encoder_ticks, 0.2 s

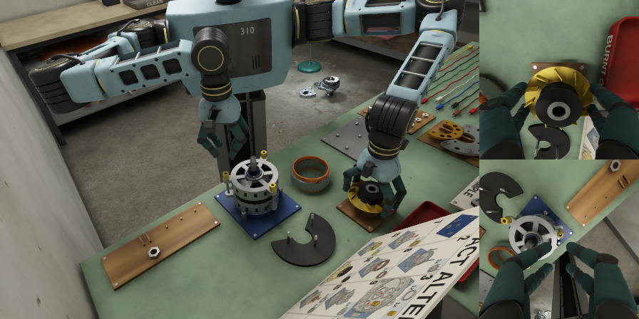R joints 94 32 -81 117 -82 99 12, 367 -58 183, 0 0 -100, -26 -96 0, 20, tips 18 -18 131, 19 18 131, -19 18 131, -19 -18 131. L joints 110 56 -125 107 -85 70 77, 457 262 52, 0 0 -100, 87 49 0, 88, tips 19 51 131, 19 -53 131, -19 -53 131, -19 52 132. Torso joints 696. Base. Camera 917 -51 611, -76 3 -65, 11 99 -9
3118,2409,1128,3382,1118,3169,2180,20,18,-18,131,19,18,131,-19,18,131,-19,-18,131,3295,2686,630,3268,1083,2840,2918,88,19,51,131,19,-53,131,-19,-53,131,-19,52,132,696,0,0,2048

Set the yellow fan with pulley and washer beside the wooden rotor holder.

3118,2408,1129,3383,1116,3166,2186,20,18,-18,131,19,19,131,-19,19,131,-19,-18,131,3293,2686,633,3267,1082,2840,2919,101,19,60,131,19,-61,131,-19,-61,131,-19,60,132,696,0,0,2048
